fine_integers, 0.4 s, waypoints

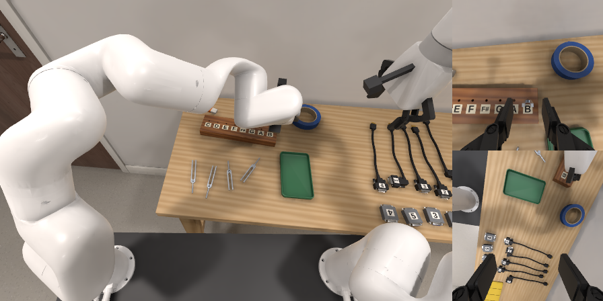R 362 -371 1096, 5 8 -100, 98 19 7, 89. L 494 -154 913, 56 -11 -82, -19 -98 0, 45. Camera -31 1 1495, 56 1 -83, 1 -100 0
36215,-37105,109556,-19891,-24142,-1498,8900,49412,-15354,91277,29341,-2861,9177,4465

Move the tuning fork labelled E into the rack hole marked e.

36225,-37133,109550,-19888,-24139,-1500,8900,50303,-15600,90050,29297,-2926,9195,4464
